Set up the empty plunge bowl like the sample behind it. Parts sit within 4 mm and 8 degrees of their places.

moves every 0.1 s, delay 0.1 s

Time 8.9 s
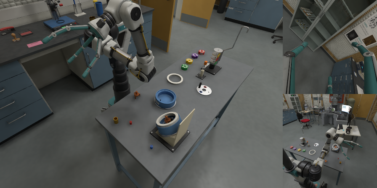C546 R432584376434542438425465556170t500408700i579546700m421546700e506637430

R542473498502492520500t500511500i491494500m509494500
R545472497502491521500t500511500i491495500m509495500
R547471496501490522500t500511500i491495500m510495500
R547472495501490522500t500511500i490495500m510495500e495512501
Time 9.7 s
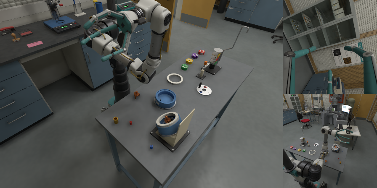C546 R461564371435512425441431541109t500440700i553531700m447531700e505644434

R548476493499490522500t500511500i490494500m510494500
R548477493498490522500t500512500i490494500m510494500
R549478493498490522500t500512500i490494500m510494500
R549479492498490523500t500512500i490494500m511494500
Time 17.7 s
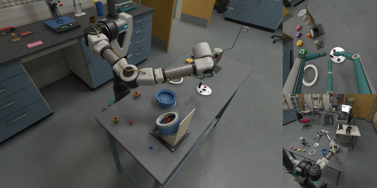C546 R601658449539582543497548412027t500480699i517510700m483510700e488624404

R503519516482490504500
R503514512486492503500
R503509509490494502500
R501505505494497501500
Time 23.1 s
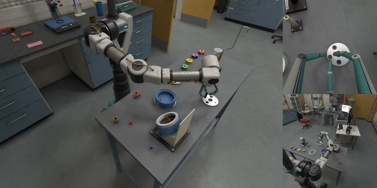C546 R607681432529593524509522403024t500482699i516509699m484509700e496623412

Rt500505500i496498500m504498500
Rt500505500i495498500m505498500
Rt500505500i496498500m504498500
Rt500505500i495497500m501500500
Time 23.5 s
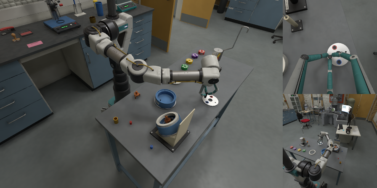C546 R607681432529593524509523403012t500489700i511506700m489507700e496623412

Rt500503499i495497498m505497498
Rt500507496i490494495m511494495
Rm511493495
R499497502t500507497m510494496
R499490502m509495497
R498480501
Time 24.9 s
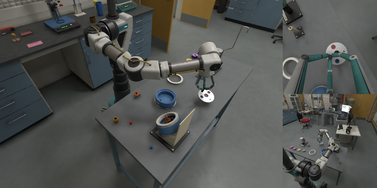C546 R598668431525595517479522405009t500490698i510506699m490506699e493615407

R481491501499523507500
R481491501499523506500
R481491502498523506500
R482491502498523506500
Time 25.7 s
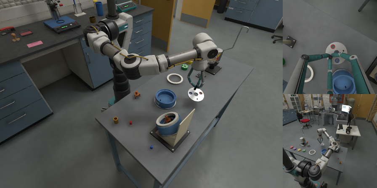C546 R585663430516599503430514430009t500491698i510506699m490506699e489610404

R481493502497523504500
R481493502497523503500
R481493502496523503500
R481494501496523502500
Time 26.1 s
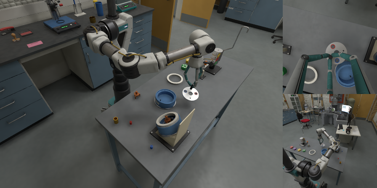C546 R579661429512599496413509451009t500491698i510506699m490506699e488607402

R481494502496523502500
R481495502495524502500
R481494502495524501500e495489497
R481494502495523501500t500508498i486490494m515494495e496484498
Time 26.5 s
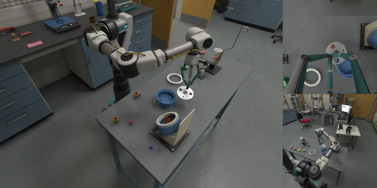C546 R572660429508599488403505476009t500491698i510506699m490506699e486605401

R481495501495523500500e493478497
R481496501495523500500e494479498
R481496501494523500500e493479498
R480497501494523499500i485492493m513493494e494479499
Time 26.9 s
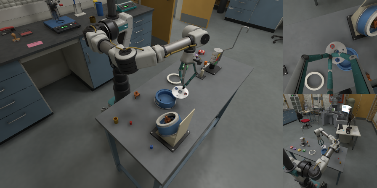C546 R565659428504598481400504503009t500490699i511506700m491507699e484599400

R479498502494523499500e495484499
R478499502494523499500e492482498
R476502501494521498500e492483498
R474506500494518498500e488486495
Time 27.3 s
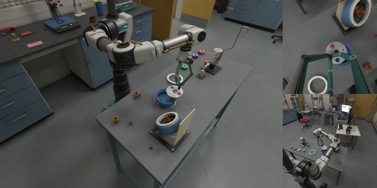C546 R558658428499597474405507529009t500490699i510506699m491506699e483592400

R477510501496513499500
R482512501498508500500
R490510501
R495505501
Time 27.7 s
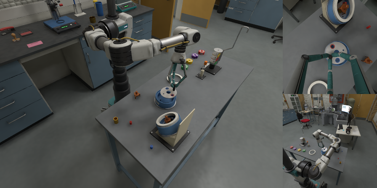C546 R550661427496595470411511545009t500490699i510506699m490506699e480589399

hold
hold
hold
hold
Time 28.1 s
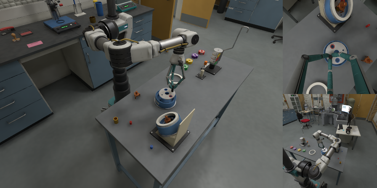C546 R549663427496595470412511546009t500490699i510506699m490506699e479590398

R500499501501503500500
R501501500503505500500
R501506500503506500500i484492493m513492495
R500512500502505500500
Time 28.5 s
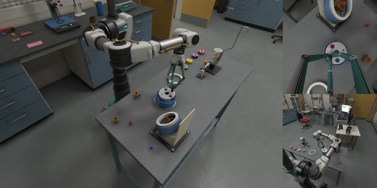C546 R549663427495596471413510548009t500490699i510506699m490506699e479590398

R499515501501503500500
R499515501
R499514501
R499514501
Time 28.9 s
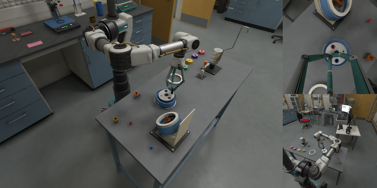C546 R549668426494596473415509552009t500490699i509507699m490506699e479594397

R499515502
R499515502
R502514502i485490493m515494494
R504511502
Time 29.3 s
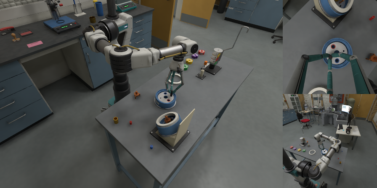C546 R548674426493596473415509552009t500490699i509507699m490506699e479596397

R503507502
hold
R500501502t500507498i488493495m512495496
Rt500505498i491494496m510496496
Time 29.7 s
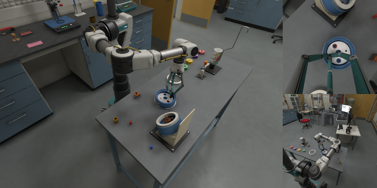C546 R549677427493596473415509552009t500490699i509505699m490506699e480598397

hold
hold
R499495501i490495496m509496497
R499492501
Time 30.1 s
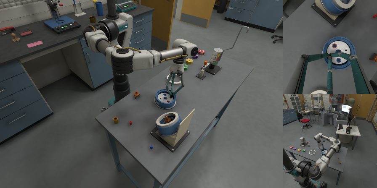C546 R549677427493596473415509552009t500489699i510505699m490506699e480598397

R499490501500499499500
R500492502500498499500
R500495502500497500500
hold
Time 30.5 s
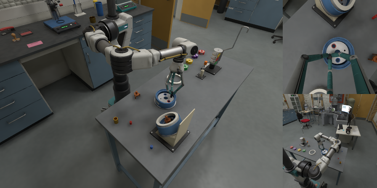C546 R549675426494596473415509552010t500489699i510506699m490506699e479597397

R500499501500501500500
R500500501500504500500
R500500501500506500500
R501500502500505500500
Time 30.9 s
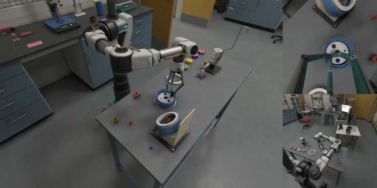C546 R549675426494596474415509552010t500489699i510506699m490506699e479597397

R500500502500501500500
R500500502500497500500m509495496
R499501502499495500500
R499501502499495500500
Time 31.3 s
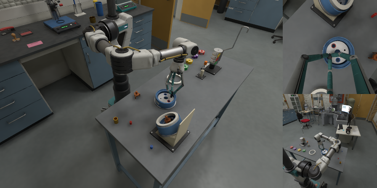C546 R549675427494596474416509554010t500489699i510506699m490506699e480598397

R500501501500498500500
R500501501500501500500
R500502501500502500500
R500502502500502500500
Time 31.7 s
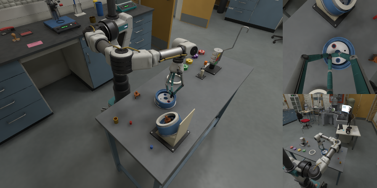C546 R549676426495596474415509551010t500489699i510506699m490506699e479598397

hold
Rt500506498i490494496m509494497
Rt500508498i488493495m510493496
Rt500509497i487492494m512492495
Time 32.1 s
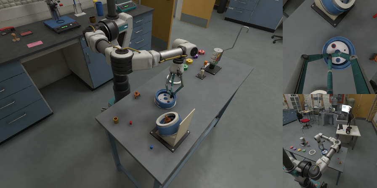C546 R549677427494596474415509553009t500490699i510505699m490506699e480598397

Ri486492494
hold
Rt500504499i493496498m506496498
R500498501t500500501i500500501m500500501
R500497501t500499500i501500500m499500500
Rt500498499i501501499m499501499
Rt500498499i501501499m498501499
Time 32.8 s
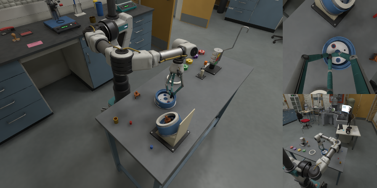C546 R549677426494596474415509553012t500488700i512506700m489507700e480598397

Rt500497500i501501499m498501500
R500499502t500494501i505503500m495503501
hold
Rt500496500
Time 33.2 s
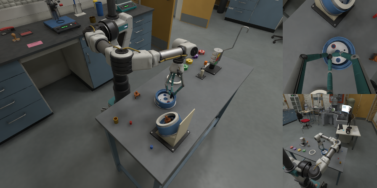C546 R549677426494596474415509553019t500484699i514508699m486508699e480598397

R500498501t500499500i500500501m499500500
R500490501
R499480500
R495468494500501499500
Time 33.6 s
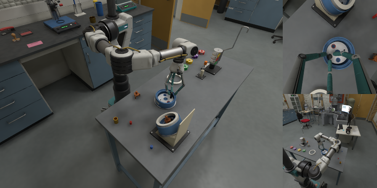C546 R549675426494596474415509553025t500481699i517510700m484509700e480598397

R488462485500502498500
R478463470501505494500
R468469457503507491500
R461477447504509488500
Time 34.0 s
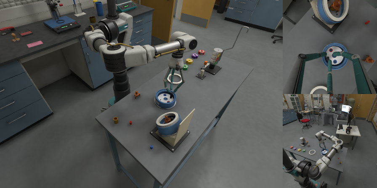C546 R545664420497597475418512555025t500481699i517510700m484509700e473593394

R459483443505511487500
R458489442505512486500e415508479
R459492442505512486500
R459495442506512486500
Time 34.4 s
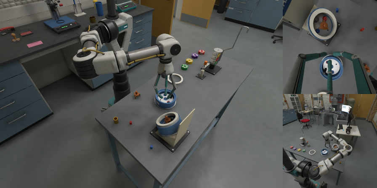C546 R532658400510598480428521566025t500481699i517510700m484509700e446594384

R459497441507512486500
R460499440507513486500
R461501439507513486500
R462506439507512487500
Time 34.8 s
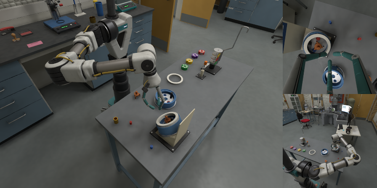C546 R520658380524596486442525578025t500481699i517509700m484509700e418599382

R465511439508512487500
R470520440508511487500
R477528442508511488500
R486536451506508491500
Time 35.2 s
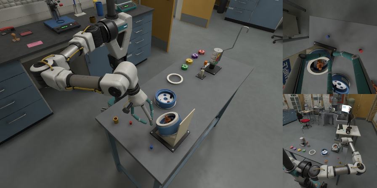C546 R510662359536593492457524587025t500481699i517509700m484509700e399605385

R496539461504506493500e497512501
R502535475502504496500e503509499
R505526485e506507498
R504515494500501499500e505504498
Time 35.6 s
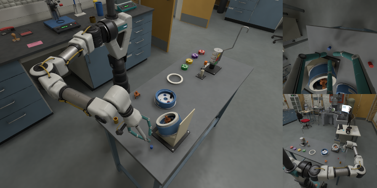C546 R509675346543590495465522591025t500481699i517509700m484509700e396610386

hold
hold
hold
hold
hold
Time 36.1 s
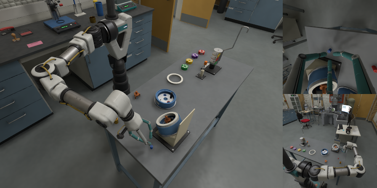C546 R510678344543590495466522591025t500481699i517509700m484509700e397610386

R500499501
R501502499
R503507496
R507514495
R510520496
R511522498
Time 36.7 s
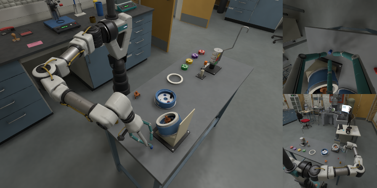C546 R511680343543590495466522591025t500481699i517509700m484509700e398611385

R509519500
R506514501
R504507501
hold
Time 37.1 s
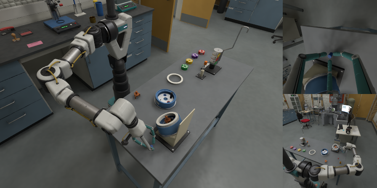C546 R514687342543590495466522591025t500481699i517509700m484509700e402613384

hold
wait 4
R500497502
hold
hold
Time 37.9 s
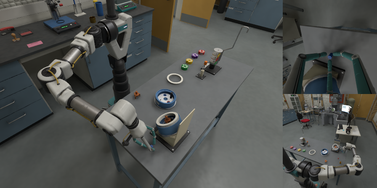C546 R515688342543590495466522591025t500481699i517509700m484509700e402614384

hold
Rt500503500i497498500m503499500
Rt500505500i495497500m505498500
Rt500505500i495497500m505498500
Rt500505500i495497500m504497500
